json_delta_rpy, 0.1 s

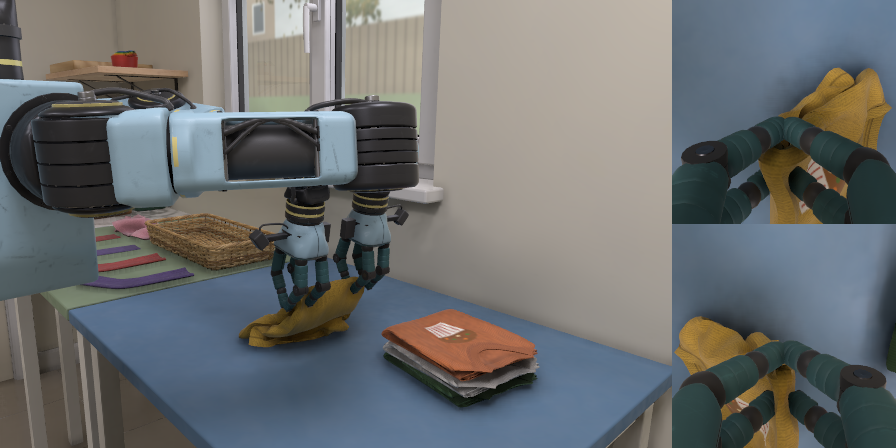R 543 -147 98, 2 15 -99, -10 -98 -15, 0, tips 18 -5 131, 19 5 132, -19 9 130, -19 -10 130. L 409 -134 98, 1 15 -99, 10 98 15, 0, tips 19 5 131, 19 -4 132, -19 -11 130, -19 8 130. Base. Camera -124 -758 392, 69 69 -21, 71 -70 1

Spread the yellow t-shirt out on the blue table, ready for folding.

{"right": {"position": {"x": 0.1, "y": -0.6, "z": -0.2}}, "left": {"position": {"x": 0.4, "y": -0.5, "z": -0.5}}}
